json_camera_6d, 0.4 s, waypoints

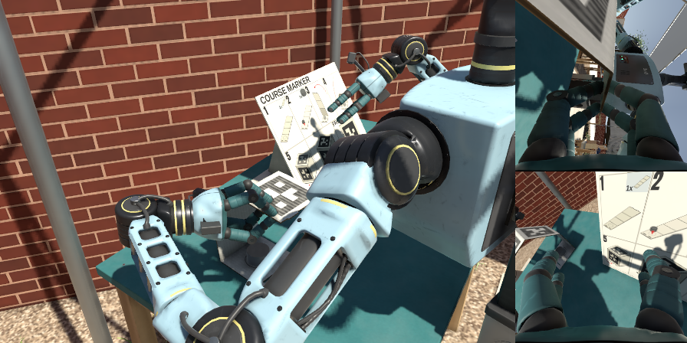R 200 -147 1000, -73 65 22, 15 -15 98, 112, tips 19 -66 131, 19 66 131, -19 66 131, -19 -66 131. L 21 67 696, 97 -6 21, 3 -91 -41, 0, tips 18 11 127, 19 -2 123, -19 -6 126, -19 6 126. Base. Camera 578, -5 -88 -47
{"right": {"position": [0.200, -0.147, 1.000], "rotation": [-0.669, -0.743, -0.011, 0.154, -0.154, 0.976], "gripper": 0.112, "thumb": [0.019, -0.066, 0.131], "index": [0.019, 0.066, 0.131], "middle": [-0.019, 0.066, 0.131], "ring": [-0.019, -0.066, 0.131]}, "left": {"position": [0.021, 0.067, 0.696], "rotation": [-0.220, -0.409, 0.886, 0.033, -0.910, -0.412], "gripper": 0.000, "thumb": [0.018, 0.011, 0.127], "index": [0.019, -0.002, 0.123], "middle": [-0.019, -0.006, 0.126], "ring": [-0.019, 0.006, 0.126]}, "base": [0.000, 0.000, 0.000]}

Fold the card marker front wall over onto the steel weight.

{"right": {"position": [0.200, -0.147, 1.000], "rotation": [-0.668, -0.744, -0.012, 0.154, -0.154, 0.976], "gripper": 0.112, "thumb": [0.019, -0.066, 0.131], "index": [0.019, 0.066, 0.131], "middle": [-0.019, 0.066, 0.131], "ring": [-0.019, -0.066, 0.131]}, "left": {"position": [0.032, 0.108, 0.707], "rotation": [-0.207, -0.675, 0.708, 0.297, -0.733, -0.612], "gripper": 0.000, "thumb": [0.018, -0.006, 0.118], "index": [0.019, 0.024, 0.099], "middle": [-0.019, 0.023, 0.103], "ring": [-0.019, -0.023, 0.104]}, "base": [0.000, 0.000, 0.000]}
